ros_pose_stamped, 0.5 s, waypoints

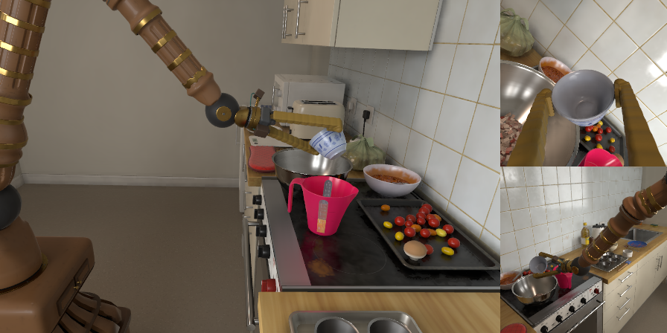R 964 105 1126, 96 11 -25, 26 -61 74, 108. Camera 691 -839 1390, 5 93 -36, 100 -4 4
pose: {position: {x: 0.9641, y: 0.1051, z: 1.1263}, orientation: {x: 0.695, y: 0.375, z: 0.569, w: 0.227}}
gripper: {position: 0.1084}

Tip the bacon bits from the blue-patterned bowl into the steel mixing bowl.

pose: {position: {x: 0.9529, y: 0.0260, z: 1.1450}, orientation: {x: 0.789, y: 0.239, z: 0.546, w: 0.151}}
gripper: {position: 0.0980}
